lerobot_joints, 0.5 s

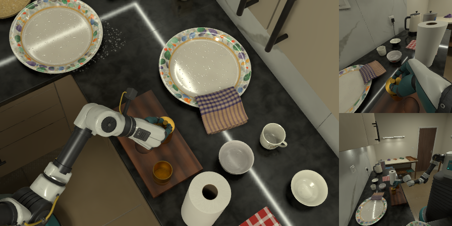R joints 23 11 86 -32 -75 111, 578 -423 131, 69 -8 -72, -14 -99 -2, 6, tips 15 31 124, 17 58 126, 6 45 63, -10 43 56, -22 42 51. Torso joints 426. Camera 74 -640 1404, 39 16 -91, 51 -86 6
{"j1.pos": 23.2, "j2.pos": 11.0, "j3.pos": 86.4, "j4.pos": -32.0, "j5.pos": -75.3, "j6.pos": 111.3, "grip.pos": 6, "thumb_x.pos": 15.4, "thumb_y.pos": 30.7, "thumb_z.pos": 124.3, "index_x.pos": 16.5, "index_y.pos": 58.0, "index_z.pos": 125.8, "middle_x.pos": 6.3, "middle_y.pos": 45.1, "middle_z.pos": 62.6, "ring_x.pos": -10.0, "ring_y.pos": 43.1, "ring_z.pos": 55.8, "little_x.pos": -21.9, "little_y.pos": 42.3, "little_z.pos": 51.0, "t1.pos": 426.2}

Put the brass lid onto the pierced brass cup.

{"j1.pos": 22.3, "j2.pos": 10.7, "j3.pos": 85.2, "j4.pos": -32.4, "j5.pos": -73.7, "j6.pos": 112.7, "grip.pos": 0, "thumb_x.pos": 18.4, "thumb_y.pos": 42.8, "thumb_z.pos": 121.3, "index_x.pos": 17.9, "index_y.pos": 46.7, "index_z.pos": 121.9, "middle_x.pos": 6.3, "middle_y.pos": 45.2, "middle_z.pos": 62.6, "ring_x.pos": -10.2, "ring_y.pos": 42.5, "ring_z.pos": 56.0, "little_x.pos": -21.4, "little_y.pos": 41.9, "little_z.pos": 51.3, "t1.pos": 426.2}
